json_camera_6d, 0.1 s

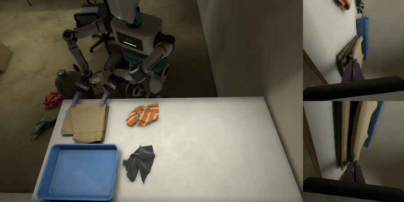R -569 32 1145, -35 93 -12, -4 -15 -99, 6. L -357 25 1136, -35 93 -12, -5 -14 -99, 6. Base. Camera 1869, -5 -48 -88
{"right": {"position": [-0.569, 0.032, 1.145], "rotation": [0.935, 0.343, -0.091, -0.043, -0.147, -0.988], "gripper": 0.006}, "left": {"position": [-0.357, 0.025, 1.136], "rotation": [0.936, 0.340, -0.096, -0.049, -0.144, -0.988], "gripper": 0.006}, "base": [0.000, 0.000, 0.000]}

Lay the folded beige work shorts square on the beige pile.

{"right": {"position": [-0.569, 0.032, 1.153], "rotation": [0.935, 0.344, -0.090, -0.041, -0.148, -0.988], "gripper": 0.004}, "left": {"position": [-0.356, 0.025, 1.145], "rotation": [0.936, 0.340, -0.094, -0.047, -0.143, -0.989], "gripper": 0.000}, "base": [0.000, 0.000, 0.000]}
